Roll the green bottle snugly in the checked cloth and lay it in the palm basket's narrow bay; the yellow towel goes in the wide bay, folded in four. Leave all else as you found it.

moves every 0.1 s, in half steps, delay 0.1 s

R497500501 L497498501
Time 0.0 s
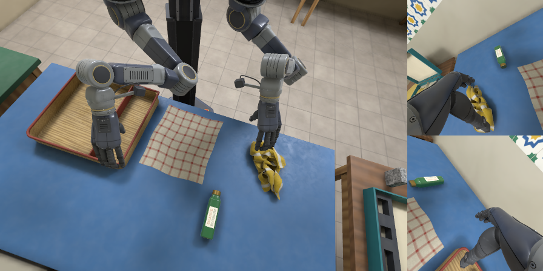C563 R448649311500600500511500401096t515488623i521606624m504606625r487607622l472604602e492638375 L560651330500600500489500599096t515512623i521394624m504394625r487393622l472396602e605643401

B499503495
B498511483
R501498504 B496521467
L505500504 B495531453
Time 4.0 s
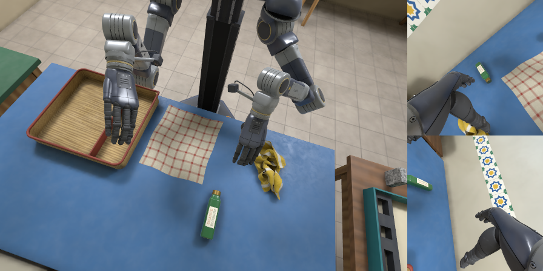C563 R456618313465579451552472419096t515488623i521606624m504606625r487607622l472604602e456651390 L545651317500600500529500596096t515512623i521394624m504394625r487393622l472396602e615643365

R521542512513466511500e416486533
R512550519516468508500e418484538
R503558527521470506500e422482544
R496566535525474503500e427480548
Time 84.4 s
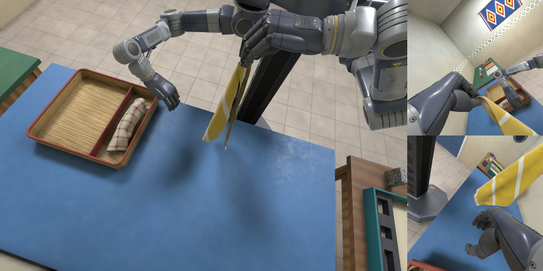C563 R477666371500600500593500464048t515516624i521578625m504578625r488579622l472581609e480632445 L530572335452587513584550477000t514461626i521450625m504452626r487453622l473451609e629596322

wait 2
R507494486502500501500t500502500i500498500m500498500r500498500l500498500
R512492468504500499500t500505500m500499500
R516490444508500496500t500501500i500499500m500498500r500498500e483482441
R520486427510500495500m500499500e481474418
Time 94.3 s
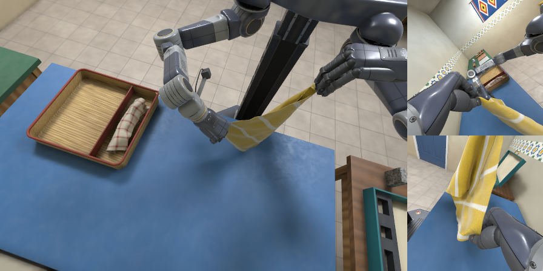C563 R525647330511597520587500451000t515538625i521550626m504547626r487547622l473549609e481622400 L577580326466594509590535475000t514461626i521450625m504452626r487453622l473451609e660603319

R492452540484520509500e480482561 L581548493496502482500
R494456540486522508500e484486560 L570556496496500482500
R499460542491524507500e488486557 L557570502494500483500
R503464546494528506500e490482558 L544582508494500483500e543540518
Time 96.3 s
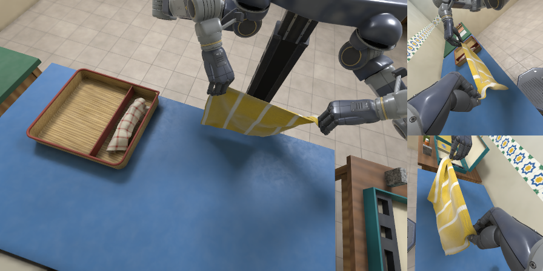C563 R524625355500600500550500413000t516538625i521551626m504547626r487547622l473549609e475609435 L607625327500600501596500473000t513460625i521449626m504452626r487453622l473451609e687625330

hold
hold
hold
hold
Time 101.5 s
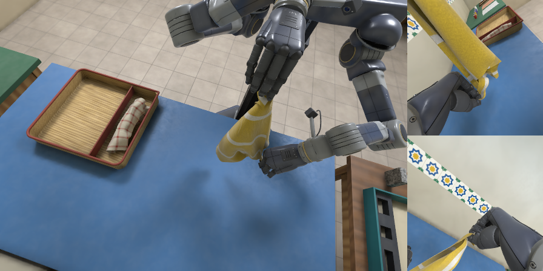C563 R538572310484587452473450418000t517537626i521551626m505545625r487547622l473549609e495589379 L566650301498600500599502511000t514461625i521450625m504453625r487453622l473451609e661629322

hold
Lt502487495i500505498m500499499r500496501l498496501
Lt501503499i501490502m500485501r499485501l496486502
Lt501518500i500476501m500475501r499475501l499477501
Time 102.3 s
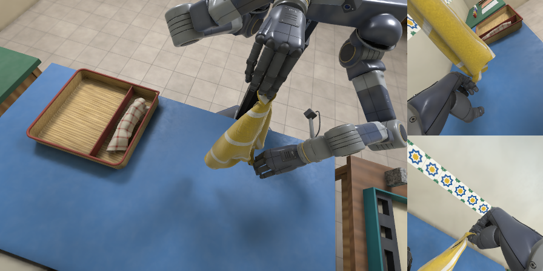C563 R538571311485586452473450418000t517537625i521551626m505546625r487547622l473549609e495589379 L566652301499600500599501511041t515482625i521426626m504426626r487425622l472423610e661630322

hold
Ll500499500
hold
hold
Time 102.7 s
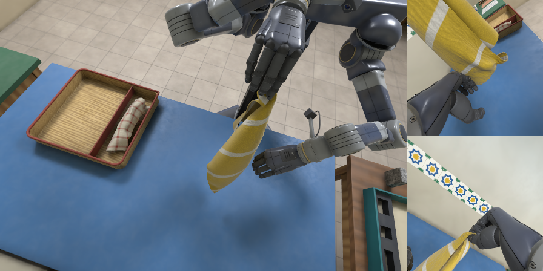C563 R538571311485587452473450418000t517537625i521551626m505546625r487547622l473549609e495589379 L566651301499600500599501511044t515483624i521424626m504424625r488423622l472421609e661629322

hold
hold
hold
L502502501
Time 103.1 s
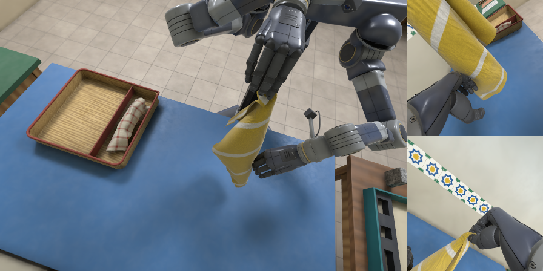C563 R538571311485587452473450418000t517537625i521551626m505546625r487547622l473549609e495589379 L566651301499600500599501511045t515483624i521424626m504424625r488423622l472421609e661629322

L505504498499498497500
L508498490499492497500
L511488481500488500500
L517482476502484501500
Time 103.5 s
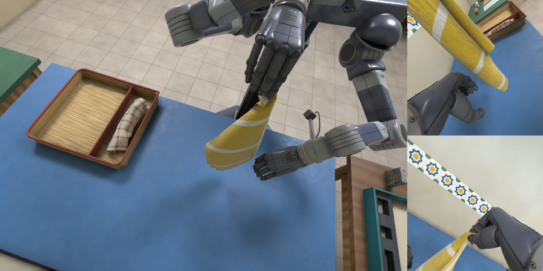C563 R538571311485587452473450418000t517537625i521551626m505546625r487547622l473549609e495589379 L567651299500600500599500515045t515483624i521424626m504424625r488423622l473421609e661629322

L524480475502478501500
L526488482505474504500
L529498491511470506500
L530504498512468507500e532512512
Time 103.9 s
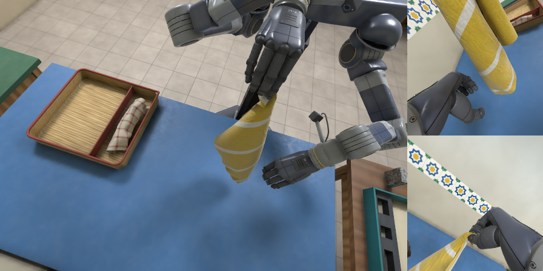C563 R538571311485587452473450418000t517537625i521551626m505546625r487547622l473549609e495589379 L572649294498600503595501532045t515483624i521424626m504424625r488423622l473421609e665628322

L532506501512468507500
L531508503512468507500
L531508503512468509500
L529508502512468509500
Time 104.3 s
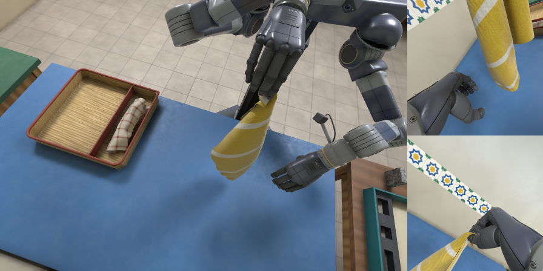C563 R538571311485587452473450418000t517537625i521551626m505546625r487547622l473549609e495589379 L579650294490599512583502555045t515483624i521424626m504424625r488423622l473421609e672632325

L529508502512470507500
L523506502511476504500
L514504503506484502500
L508502503502492501500
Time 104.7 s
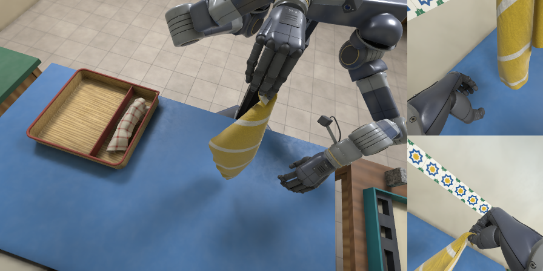C563 R538571311485587452473450418000t517537625i521551626m505546625r487547622l473549609e495589379 L584652294482597517570500571045t515483624i521424626m504424625r488423622l473421609e677637329

hold
L501498503500500500500
hold
hold
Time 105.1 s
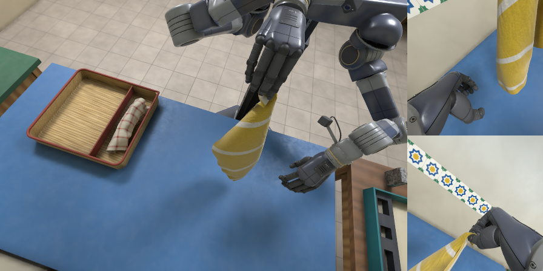C563 R538571311485587452473450418000t517537625i521551626m505546625r487547622l473549609e495589379 L584652295482597517568500573045t515483624i521424626m504424625r488423622l473421609e678637330

hold
hold
L497498503
hold
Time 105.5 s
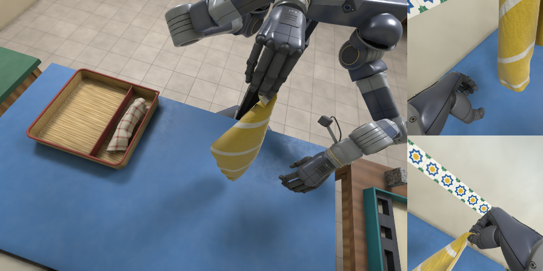C563 R538571311485587452473450418000t517537625i521551626m505546625r487547622l473549609e495589379 L584652295482597517568500573045t515483624i521424626m504424625r488423622l473421609e678637330

hold
hold
hold
hold
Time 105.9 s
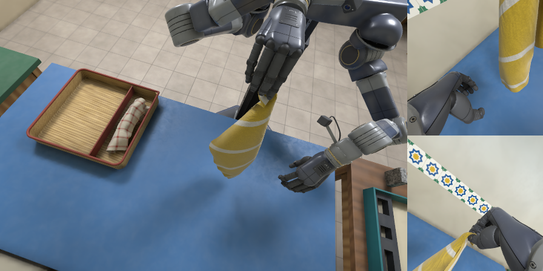C563 R538571311485587452473450418000t517537625i521551626m505546625r487547622l473549609e495589379 L584652295482597517568500573045t515483624i521424626m504424625r488423622l473421609e678637330

hold
hold
hold
hold
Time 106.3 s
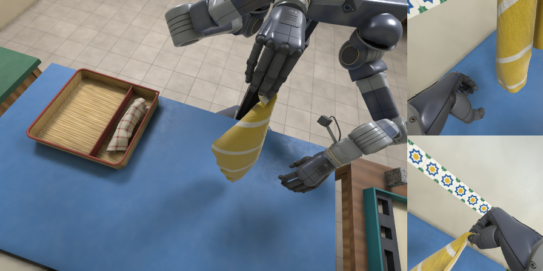C563 R538571311485587452473450418000t517537625i521551626m505546625r487547622l473549609e495589379 L584652295482597517568500573045t515483624i521424626m504424625r488423622l473421609e678637330

hold
hold
hold
hold
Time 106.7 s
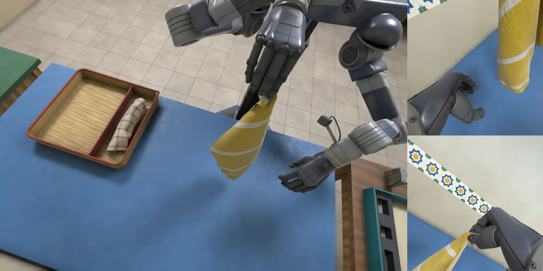C563 R538571311485587452473450418000t517537625i521551626m505546625r487547622l473549609e495589379 L584652295482597517569500573045t515483624i521424626m504424625r488423622l473421609e678637330

hold
hold
hold
hold
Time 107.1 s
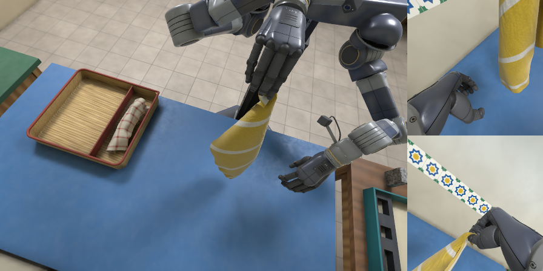C563 R538571311485587452473450418000t517537625i521551626m505546625r487547622l473549609e495589379 L584652295482597517569500573045t515483624i521424626m504424625r488423622l473421609e678637330

hold
hold
hold
hold
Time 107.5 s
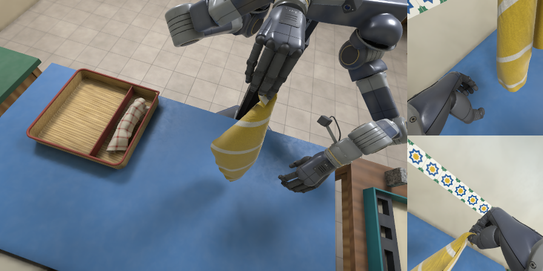C563 R538571311485587452473450418000t517537625i521551626m505546625r487547622l473549609e495589379 L584652295482597517569500573045t515483624i521424626m504424625r488423622l473421609e678637330

hold
hold
hold
hold
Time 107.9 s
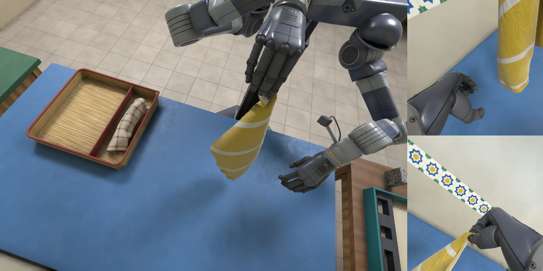C563 R538571311485587452473450418000t517537625i521551626m505546625r487547622l473549609e495589379 L584652295482597517569500573045t515483624i521424626m504424625r488423622l473421609e678637330

hold
hold
hold
hold
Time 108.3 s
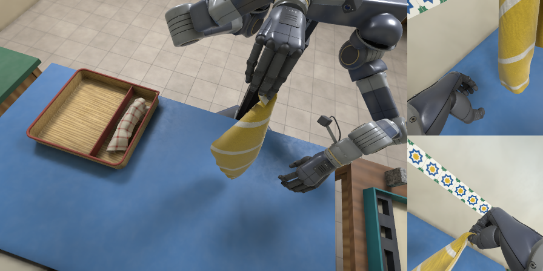C563 R538571311485587452473450418000t517537625i521551626m505546625r487547622l473549609e495589379 L584652295482597517569500573045t515483624i521424626m504424625r488423622l473421609e678637330

hold
hold
hold
hold
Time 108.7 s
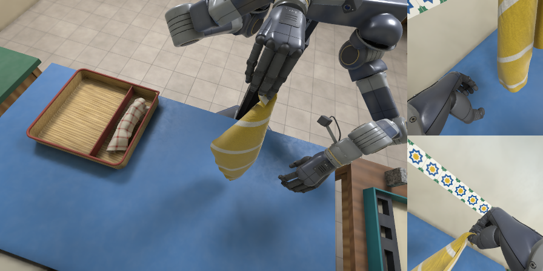C563 R538571311485587452473450418000t517537625i521551626m505546625r487547622l473549609e495589379 L584652295482597517569500573045t515483624i521424626m504424625r488423622l473421609e678637330

hold
hold
hold
hold
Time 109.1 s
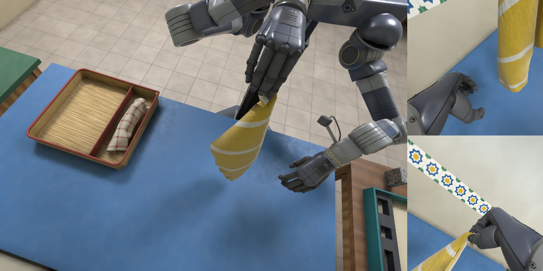C563 R538571311485587452473450418000t517537625i521551626m505546625r487547622l473549609e495589379 L584652295482597517569500573045t515483624i521424626m504424625r488423622l473421609e678637330

hold
hold
hold
hold
R503500503500496500500 L502500501500502500500e504496499
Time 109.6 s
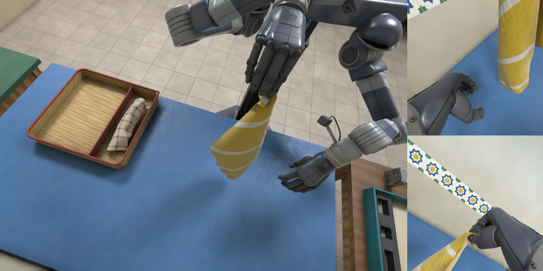C563 R538571311485587452473450418000t517537625i521551626m505546625r487547622l473549609e495589379 L584652295482597517569500573045t515483624i521424626m504424625r488423622l473421609e678637330

R505500504500492500500 L504502499498504499500
R507500505500486500500 L507504498496508499500
R509500503500480500500 L510506497496512499500
R511500504500476500500 L514508497494516498500
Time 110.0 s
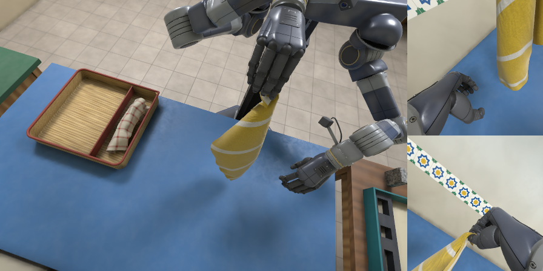C563 R539572311489587452480450416000t517537625i521551626m505546625r487547622l473549609e494591379 L585653294483597517572501569045t515483624i521424626m504424625r488423622l473421609e679637330

R515502505500470500500 L517508494494518498500
R518502504500466500500 L518510492494520498500
R516502504500466500500 L517510494492520497500
R516502504500466500500 L517510494492520497500
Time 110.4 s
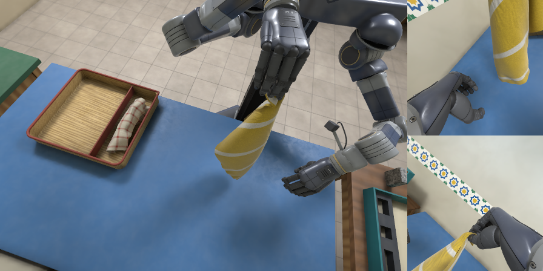C563 R543572311500587450500450413000t517537625i521551626m505546625r487547622l473549609e493597379 L589655292487598514581502558045t515483624i521424626m504424625r488423622l473421609e680638331

R518502504502466501500 L517510494493522495500
R518502504502464501500 L520512492493522495500
R518502504500464500500e501522496 L520510492492520497500
R518502504500466500500 L518510492492520497500
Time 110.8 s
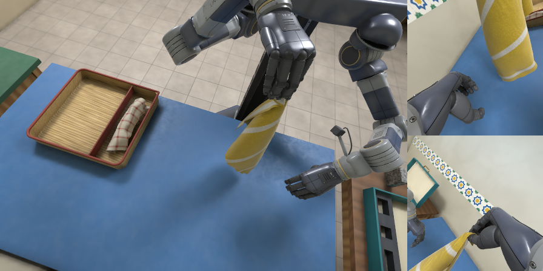C563 R547573311513587453524451416000t517537625i521551626m505546625r487547622l473549609e493604378 L593658290492599511590502544045t515483624i521424626m504424625r488423622l473421609e681639332

R518502504500466500500 L517510494492520497500
R518502502502464501500 L517512494492520497500
R518502502503466499500 L520512492493522495500e505492498
R518502502501468498500 L519510494493520495500
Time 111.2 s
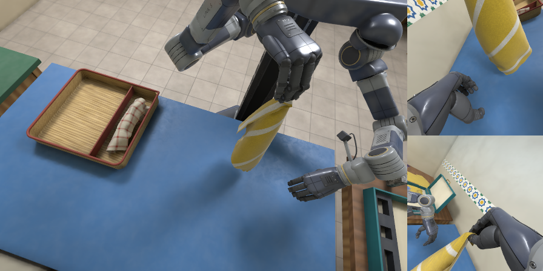C563 R552574312525588459546452425000t517537625i521551626m505546625r487547622l473549609e494608376 L597661288496600506596502529045t515483624i521424626m504424625r488423622l473421609e682639333

R516504502500468500500 L517508494492518497500
R514502503502472501500 L515508495494516498500
R511500504502478501500 L511506498494514498500
R508500503500486500500 L507504498496510499500
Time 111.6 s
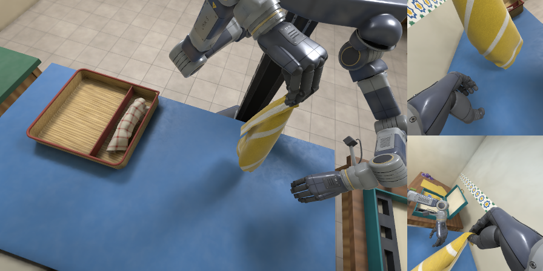C563 R555574312533588466562453437000t516537625i521551626m505546625r487547622l473549609e498610372 L601663286499600501599501515045t515483624i521424626m504424625r488423622l473421609e683638333

R505500504500492500500 L504502499
R503500503500494500500 L502500501498502499500
hold
hold
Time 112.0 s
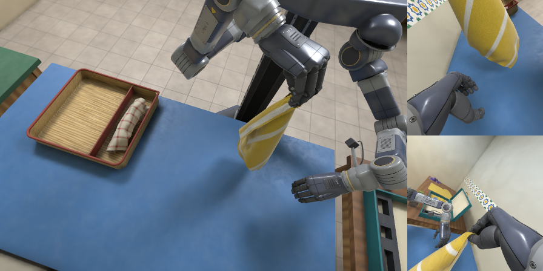C563 R556575312535588469566453441000t516537625i521551626m505546625r487547622l473549609e500610371 L602664285499600500599501512045t515483624i521424626m504424625r488423622l473421609e683639333

hold
hold
R499498504
hold
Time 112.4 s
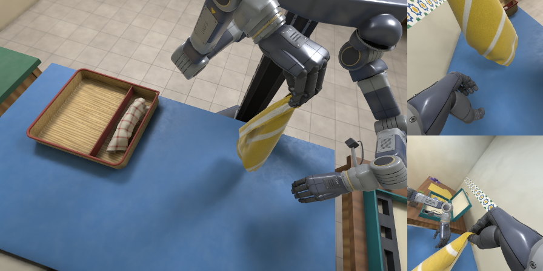C563 R556575312535588469566453441000t516537625i521551626m505546625r487547622l473549609e500610371 L602664285499600500599501512045t515483624i521424626m504424625r488423622l473421609e683639333

R499498504
R499500504
hold
hold
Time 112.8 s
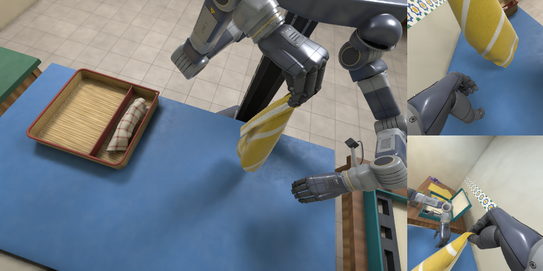C563 R556575312535588469566453441000t516537625i521551626m505546625r487547622l473549609e499610371 L602664285499600500599501512045t515483624i521424626m504424625r488423622l473421609e683639333

hold
R499514504501500503500
R499532504502500505500
R496556505506498506500
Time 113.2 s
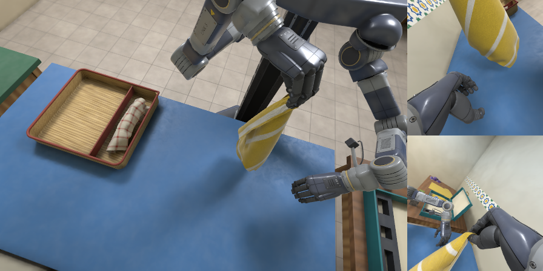C563 R556577313534589469566454441000t516537625i521551626m505546625r487547622l473549609e499611371 L602664285499600500599501512045t515483624i521424626m504424625r488423622l473421609e683639333

R494578506507496509500e491544514
R486590508509496510500e488554521
R478592509509498510500e489556524
R468588512507498511500e487556529
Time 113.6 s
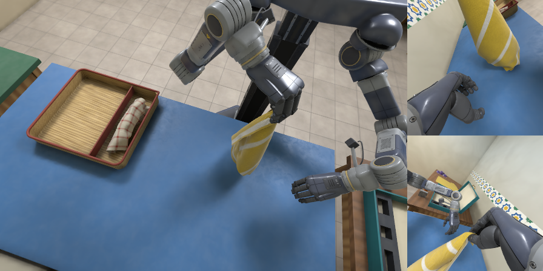C563 R553595314529592475570462440000t516537625i521551626m505546625r487547622l473549609e497621374 L602664285499600500599501512045t515483624i521424626m504424625r488423622l473421609e683639333

R458586515507498509500
R455584518507498509500
R453584517507498509500
R453584517507498509500
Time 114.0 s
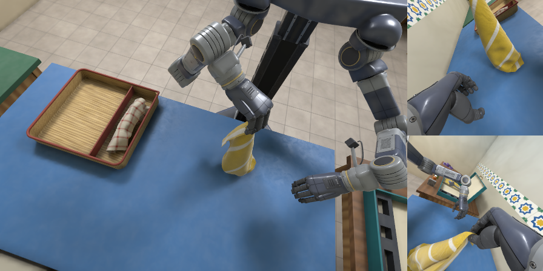C563 R544615317522596481574470439000t516537625i521551626m505546625r487547622l473549609e495634381 L602664285499600500599501512045t515483624i521424626m504424625r488423622l473421609e683639333

R453584517507498509500
R453584517507500509500e495538543
R454584515507500509500
R454582515507498509500
